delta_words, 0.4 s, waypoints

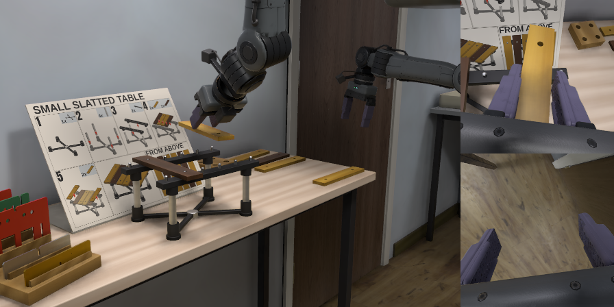R 420 305 1717, -15 99 5, -44 -11 89, 94. L -58 203 1139, -40 58 71, 87 0 49, 38. Base. Camera 415, 0 24 97, 100 0 0

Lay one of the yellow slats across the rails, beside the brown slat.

R right 0 L left 41 down 29 near 56 ccw 12 close 10 B500500500
